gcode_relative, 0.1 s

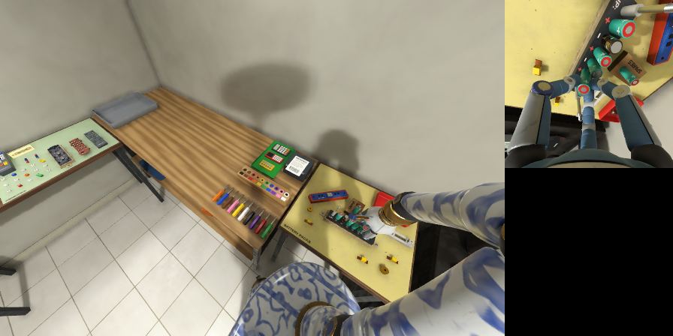R 445 -12 869, 19 0 -98, 98 -1 19, 11, tips 0 -22 148, 7 5 147, -8 4 147. Base. Camera 1 196 1505, 51 38 -77, 59 -81 0

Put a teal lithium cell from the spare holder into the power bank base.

G91 G1 X3.2 Y-0.1 Z-1.2 A0.0 B2.2 C0.0 S0.0
